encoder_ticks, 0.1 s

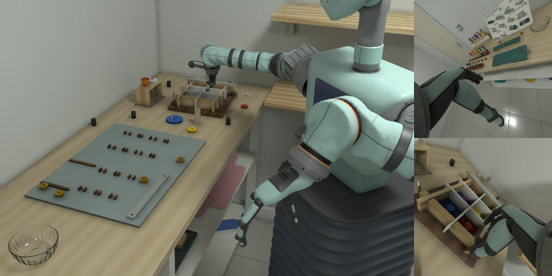R joints -35 60 47 74 69 -102 118, 62 -804 108, 10 3 -99, -63 -77 -9, 20, tips 14 17 90, 14 62 91, 5 37 62. L joints 71 88 -42 113 108 -94 74, 485 316 360, 0 0 -100, -100 0 0, 81, tips 13 10 103, 18 -89 104, 3 -90 105. Torso joints 294. Base. Camera 814 779 828, -37 -79 -48, -91 42 2
1653,2735,2582,2888,2839,884,3393,20,14,17,90,14,62,91,5,37,62,2851,3044,1571,3334,3278,979,2885,81,13,10,103,18,-89,104,3,-90,105,294,0,0,2048

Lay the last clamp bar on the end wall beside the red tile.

1653,2735,2582,2889,2839,883,3394,21,14,16,90,14,62,91,5,37,62,2851,3044,1571,3334,3278,980,2884,81,13,10,103,18,-89,104,3,-90,105,294,0,0,2048
